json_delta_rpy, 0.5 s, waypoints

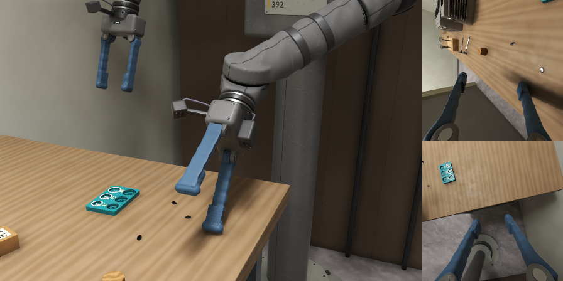R 541 -290 154, 34 1 -94, 3 -100 0, 60. L 825 116 66, 77 9 -63, -63 -7 -78, 123. Camera 1295 392 365, -82 -46 -34, -48 87 0

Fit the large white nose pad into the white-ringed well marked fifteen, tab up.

{"left": {"position": {"x": -35.2, "y": -4.1, "z": -0.8}, "rotation": {"roll": -0.1, "pitch": 0.1, "yaw": 0.1}, "grip": 1.00}}
